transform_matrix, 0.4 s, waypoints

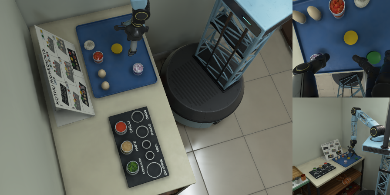R 494 -212 95, 20 0 -98, -51 -86 -10, 70, tips 0 -48 176, 30 125 157, 0 46 178, -30 125 157. Camera 1029 518 1702, -25 -26 -93, -81 59 6
matrix: 0.838 -0.507 0.202 0.494 -0.517 -0.856 -0.004 -0.212 0.175 -0.101 -0.979 0.095; gripper: 0.070; thumb: 0.000 -0.048 0.176; index: 0.030 0.125 0.157; middle: 0.000 0.046 0.178; ring: -0.030 0.125 0.157

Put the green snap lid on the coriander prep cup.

matrix: 0.736 -0.676 0.023 0.403 -0.676 -0.737 -0.021 -0.320 0.031 0.000 -1.000 0.075; gripper: 0.071; index: 0.030 0.124 0.156; middle: 0.000 0.047 0.178; ring: -0.030 0.126 0.157
